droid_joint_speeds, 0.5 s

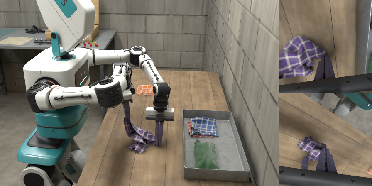R joints 105 20 -93 117 98 -72 77, 339 35 140, 5 24 -97, -36 91 21, 2. L joints 93 14 -105 80 100 -69 -25, 491 4 21, -2 -14 -99, 100 2 -2, 2. Torso joints 333. Base. Camera 571 -1337 876, -12 91 -41, 99 13 0

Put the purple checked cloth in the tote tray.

[0.00, 0.00, 0.00, 0.00, -0.01, 0.00, 0.00, 1.00, 0.08, 0.02, 0.02, 0.00, 0.05, -0.05, 0.10, 0.99, 0.002, 0.000, 0.000, 0.000]
